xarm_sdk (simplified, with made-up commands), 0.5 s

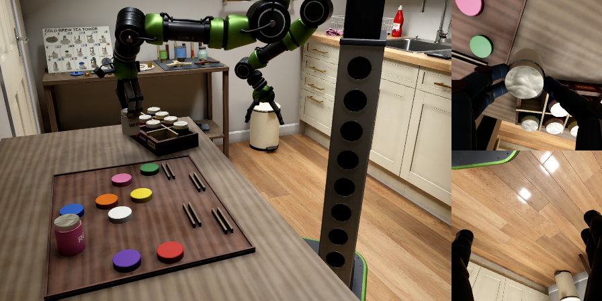R 246 -268 771, -2 -16 -99, 100 -1 -2, 126, tips 0 -75 146, 12 74 147, -12 74 147. L 472 367 976, -3 4 -100, 83 -56 -5, 36, tips 0 26 144, 12 -28 146, -12 -28 146. Base. Camera -155 1281 1308, 32 -86 -39, -94 -35 0
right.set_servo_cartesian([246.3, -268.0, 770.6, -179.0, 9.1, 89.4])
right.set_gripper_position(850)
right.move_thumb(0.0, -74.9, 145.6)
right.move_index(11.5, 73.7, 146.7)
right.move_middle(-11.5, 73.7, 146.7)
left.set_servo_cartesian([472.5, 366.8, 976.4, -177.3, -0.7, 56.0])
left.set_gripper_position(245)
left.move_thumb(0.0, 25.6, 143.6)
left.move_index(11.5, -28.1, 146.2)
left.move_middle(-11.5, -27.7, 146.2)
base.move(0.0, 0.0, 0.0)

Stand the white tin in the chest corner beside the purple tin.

right.set_servo_cartesian([246.2, -268.2, 770.6, -179.0, 9.1, 89.4])
right.move_index(11.5, 73.6, 146.8)
right.move_middle(-11.5, 73.6, 146.8)
left.set_servo_cartesian([431.5, 265.8, 976.0, -177.2, -0.2, 21.6])
left.set_gripper_position(144)
left.move_thumb(0.0, -5.5, 129.5)
left.move_index(11.5, 1.9, 135.2)
left.move_middle(-11.5, 1.6, 135.4)
